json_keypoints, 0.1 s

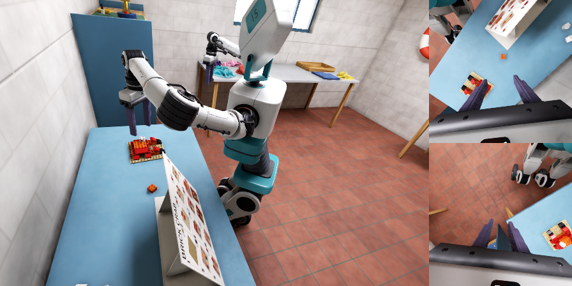R 419 -340 1076, 0 0 -100, 1 100 0, 42. L 418 340 1075, 0 0 -100, 0 100 0, 74. Base. Camera -69 896 1533, 24 -78 -58, -92 -38 12
{"right": {"points": [419.4, -340.1, 1196.0, 418.6, -370.8, 1075.9, 419.0, -309.0, 1076.0]}, "left": {"points": [417.5, 339.8, 1195.1, 417.9, 386.8, 1075.1, 418.2, 292.5, 1075.2]}, "base": [0.0, 0.0, 0.000]}

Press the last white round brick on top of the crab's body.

{"right": {"points": [419.5, -340.0, 1195.5, 418.6, -370.7, 1075.5, 419.1, -309.0, 1075.6]}, "left": {"points": [417.5, 339.9, 1194.7, 417.9, 386.9, 1074.7, 418.1, 292.6, 1074.8]}, "base": [0.0, 0.1, 0.000]}
